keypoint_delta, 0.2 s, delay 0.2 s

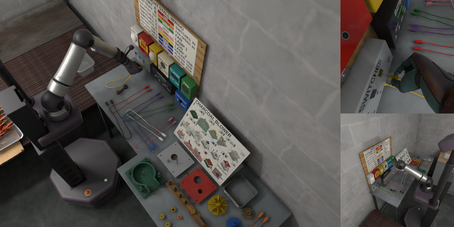R -183 1581 1270, 32 75 59, 57 35 -75, 1, tips 16 35 124, 16 57 125, 7 45 63, -10 43 56, -22 42 51. Base. Camera 1634, 1 87 50, 100 -1 0

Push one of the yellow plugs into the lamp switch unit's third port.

R504499508509504491503501497t501511496i501490496m500500500r500500500l500500500 B500500500
